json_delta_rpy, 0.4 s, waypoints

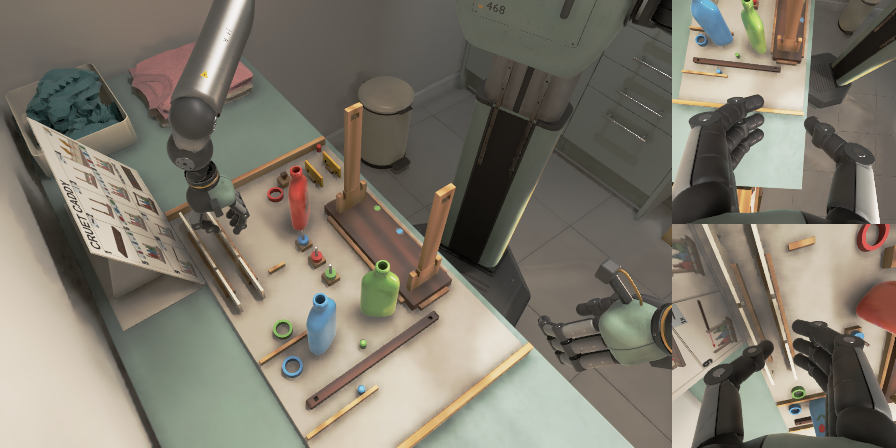R 620 -357 123, -7 2 -100, -88 47 7, 22, tips 0 -21 144, 23 18 146, 0 18 146, -23 18 146. L 541 293 308, -18 -52 -84, -95 30 2, 46, tips 0 33 144, 23 -31 146, 0 -31 146, -23 -32 146. Base. Camera 978 204 949, -48 -36 -80, -59 81 -1

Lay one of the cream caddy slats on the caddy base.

{"right": {"position": {"x": -1.2, "y": -7.0, "z": -15.1}, "rotation": {"roll": 0.7, "pitch": 0.0, "yaw": 8.3}, "grip": 0.19, "thumb": {"thumb_x": 0.0, "thumb_y": -0.6, "thumb_z": 0.4}, "index": {"index_x": 0.0, "index_y": 1.8, "index_z": 0.1}, "middle": {"middle_x": 0.0, "middle_y": 1.8, "middle_z": 0.1}, "ring": {"ring_x": 0.0, "ring_y": 1.7, "ring_z": 0.1}}, "left": {"position": {"x": 2.4, "y": 4.8, "z": 1.6}, "rotation": {"roll": 0.8, "pitch": 0.0, "yaw": -0.1}, "index": {"index_x": 0.0, "index_y": 0.6, "index_z": -0.1}, "middle": {"middle_x": 0.0, "middle_y": -0.1, "middle_z": -0.1}, "ring": {"ring_x": 0.0, "ring_y": -0.3, "ring_z": 0.0}}}
